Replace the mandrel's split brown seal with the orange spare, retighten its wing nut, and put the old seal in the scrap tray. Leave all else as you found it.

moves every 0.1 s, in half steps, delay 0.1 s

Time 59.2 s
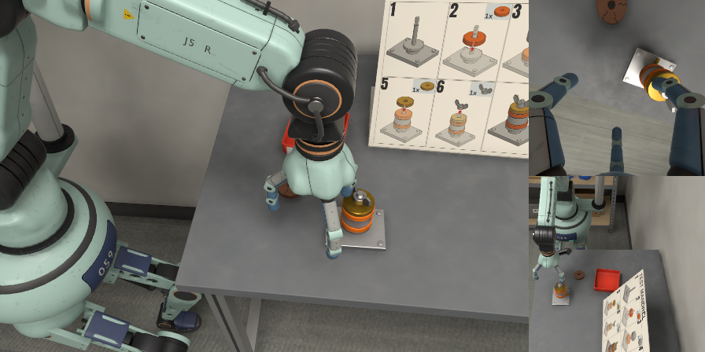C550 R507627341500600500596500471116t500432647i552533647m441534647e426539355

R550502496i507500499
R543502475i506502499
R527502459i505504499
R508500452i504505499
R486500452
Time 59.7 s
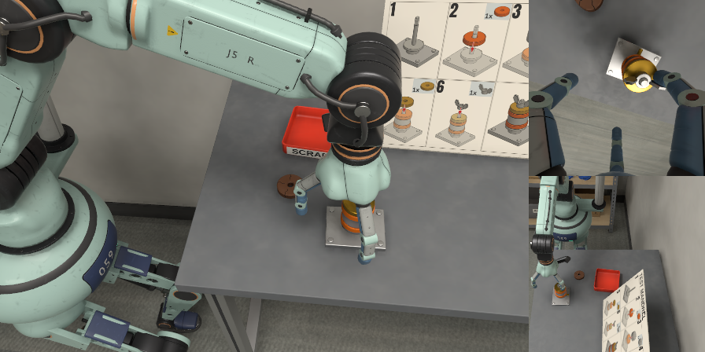C550 R517628336500600500596500472120t500432647i562530647m441534647e435545353

R469498461i499503500
R455498479i495502501
R450498500i492501501
R455498522i491499502
R469500539i492496502
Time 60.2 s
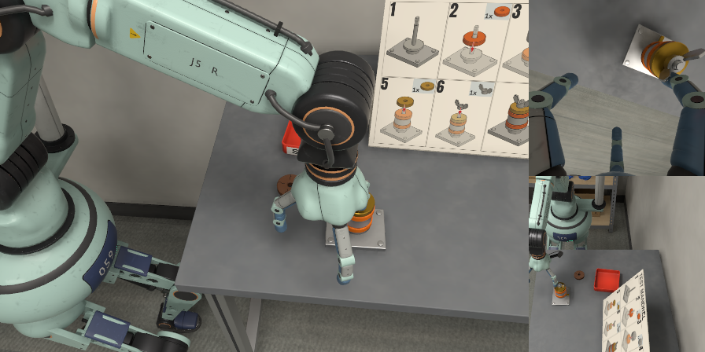C550 R509628330500600500596500471125t500432647i564539645m441534647e429541352

R488500550i494495502
R510500550
R529502539i501497500
R545502525i504498499
R550502502i507499499
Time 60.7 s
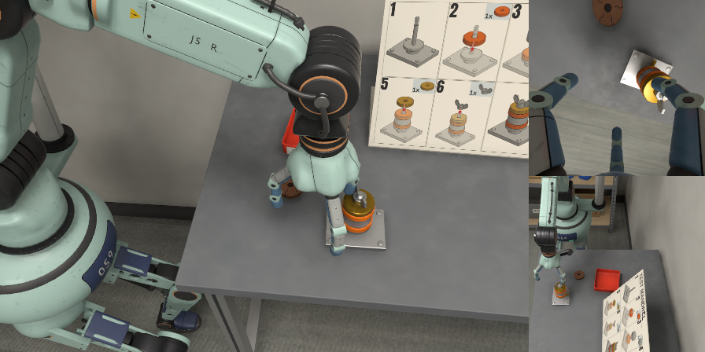C550 R507628341500600500596500471116t500432647i551534648m441534647e427539356

R548502486i508501499
R541502483i507503499
R534500497i505504499
R529500525i502504499
R525500543i499502500
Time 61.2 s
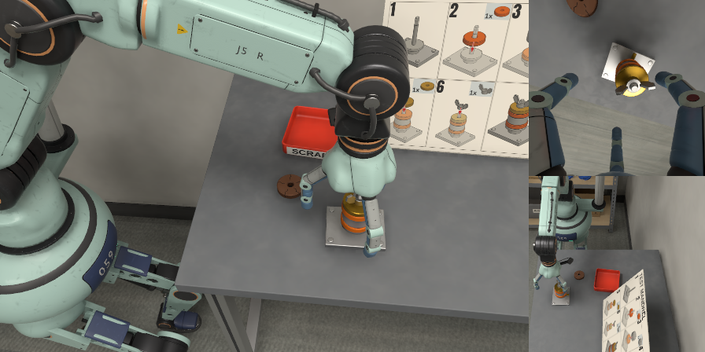C550 R520628341500600500596500471121t500432647i561533647m441534647e437547354

R517500535i498501500
R509500520
R502500510
hold
hold
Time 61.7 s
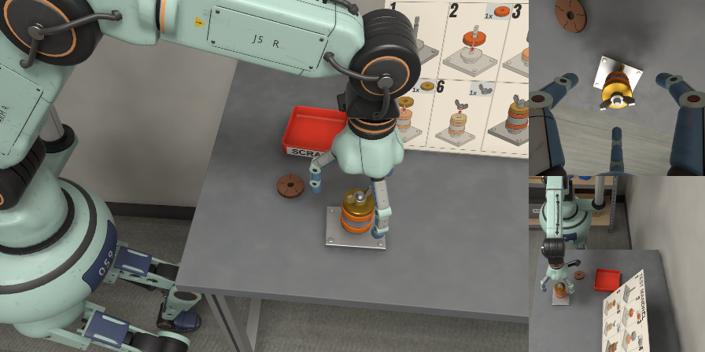C550 R523628348500600500596500471120t500432647i559534646m441534647e439549357

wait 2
R500502500500460500500t500509500i491495500m508495500
R500502500500418500500t500512500i489494500m511494500
R500502500500400500500i489494500m511494500
R500500500500400500500t500506500i489494500m511494500
R500500500500400500500t500504500i489494500m511494500
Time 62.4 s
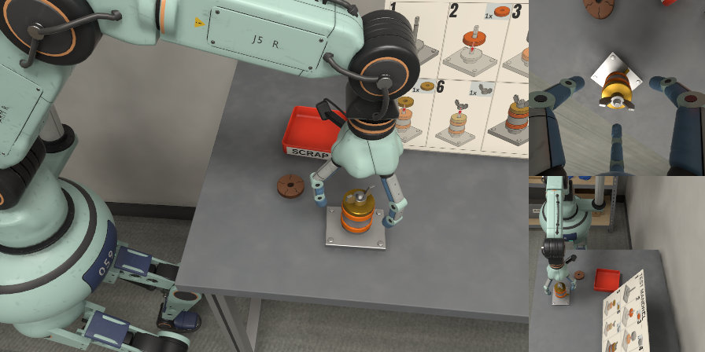C550 R523628348500600500598500519099t500442647i550529646m450529647e439549357

R500502500500398500500t500504500i496497500m504497500
R500502500500400500500t500506500i496497500m504497500
R500502500500398500500t500508500i497498500m503498500
R500500500500400500500t500498500i497498500m503499500
R500500500500400500500t500503500i491495499m509495499
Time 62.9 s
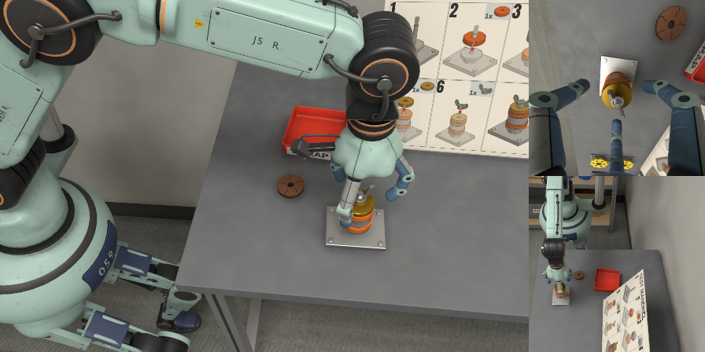C550 R523628347500600500542500591080t500450647i541524646m459523647e439549357

R500502500500400500500i499499500m502499500
R500502500500408500500t500508499i494497499m506497499
R500500500498444500500t500504500i503502501m497502501
R500500500498478500500m497502500
R500500502500496500500
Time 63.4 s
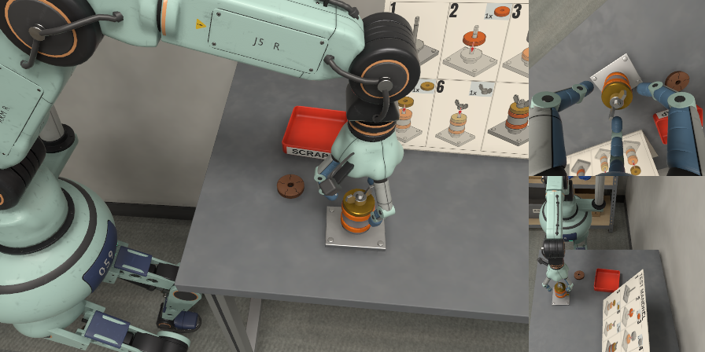C550 R523628347500600500466500594069t500454646i535521646m465520646e440549357

Ri502501500
Rt500506500i494497500m505497500
Rt500512500i489494500m510494500
Rt500512500m510494500
Rt500512500i489493500m510494500
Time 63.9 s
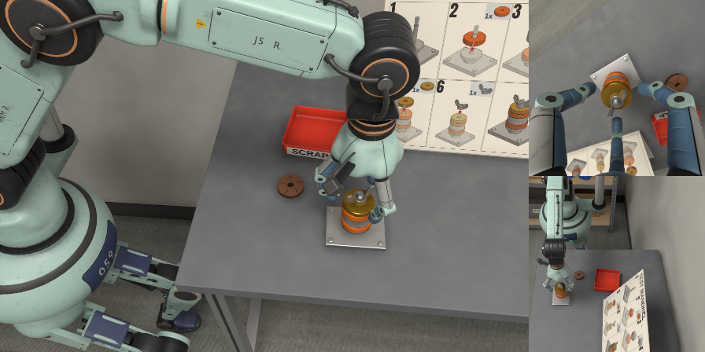C550 R523628348500600500462500593064t500460647i534520647m465520647e440549357

Rt500512500i489493500m510494500
Rt500512500i489493500m510494500
Rt500512500i488493500m510494500
Rt500512500i499499499m510494500
Rt500505500m499500500
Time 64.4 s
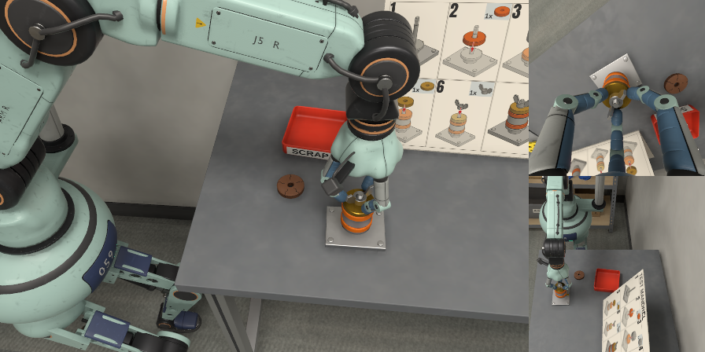C550 R523628348500600500462500593030t500479647i521512648m480512647e440549357

Rt500501499i494497497m501499499
Rt500505497i488493496m506496497
Rt500507496i486492495m510494495
Ri489494495m510494495
Rt500509496i490494495
